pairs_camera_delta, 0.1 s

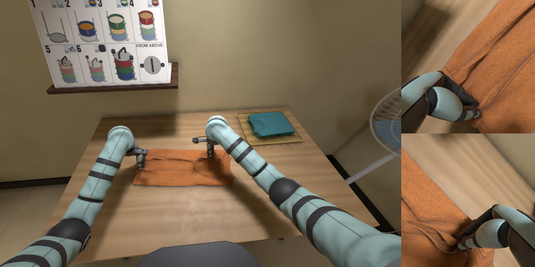R 44 98 698, -1 90 43, 2 -43 90, 0, tips 11 34 106, 19 43 106, 3 43 106. L -260 148 666, -1 94 35, -2 35 -94, 0, tips 12 -32 106, 18 -42 105, 3 -40 105. Base. Head -5 42. Camera 1404, 1 -68 -74

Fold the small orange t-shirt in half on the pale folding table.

R: position x=+1 y=-3 z=+8 rotation rx=+0.1 ry=+0.0 rz=+0.0 thumb thumb_x=+3 thumb_y=+18 thumb_z=-5 index index_x=-2 index_y=-9 index_z=-4 middle middle_x=+1 middle_y=-5 middle_z=-3 | L: position x=+1 y=-4 z=+5 rotation rx=+0.1 ry=+0.0 rz=+0.0 thumb thumb_x=+1 thumb_y=-16 thumb_z=-6 index index_x=-1 index_y=+11 index_z=-4 middle middle_x=+1 middle_y=+3 middle_z=-1 | base forward=+0 left=+0 turn_left=+0.0
